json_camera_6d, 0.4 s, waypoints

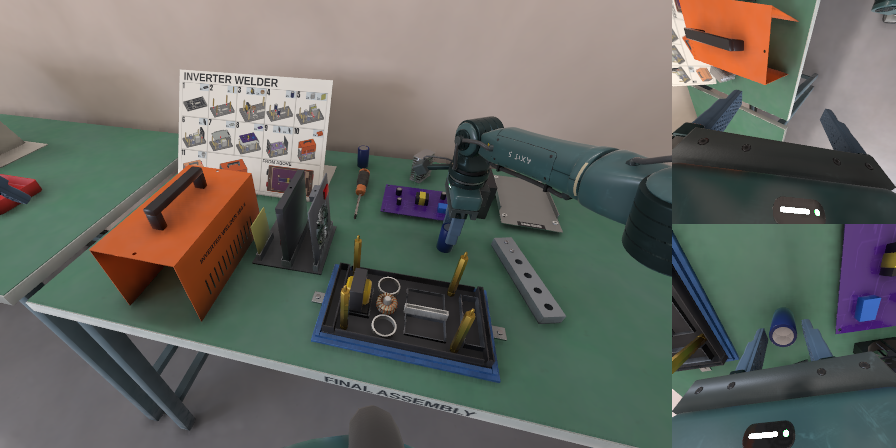R 243 12 663, 1 76 65, 18 -64 75, 49. L -377 20 326, 6 41 91, -26 89 -38, 110. Base. Head 6 41. Camera 1295, 0 -76 -65
{"right": {"position": [0.243, 0.012, 0.663], "rotation": [-0.984, -0.112, 0.139, 0.179, -0.640, 0.748], "gripper": 0.049}, "left": {"position": [-0.377, 0.020, 0.326], "rotation": [0.964, 0.215, -0.158, -0.261, 0.887, -0.382], "gripper": 0.110}, "base": [0.000, 0.000, 0.000], "head": [0.101, 0.709]}

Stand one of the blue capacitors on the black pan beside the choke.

{"right": {"position": [0.243, 0.017, 0.668], "rotation": [-0.984, -0.112, 0.139, 0.178, -0.640, 0.747], "gripper": 0.049}, "left": {"position": [-0.377, 0.020, 0.326], "rotation": [0.964, 0.216, -0.158, -0.261, 0.887, -0.382], "gripper": 0.110}, "base": [0.000, 0.000, 0.000], "head": [0.102, 0.709]}
